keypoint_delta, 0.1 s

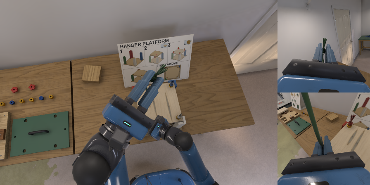R 8 855 167, -75 44 49, 55 0 84, 8. L 29 356 156, 56 -17 81, 78 43 -45, 15. Base. Camera 1940, -1 94 33, 100 1 0

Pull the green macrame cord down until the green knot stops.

R501509499505501506496501493 L500512500496498502503502498 B500500500
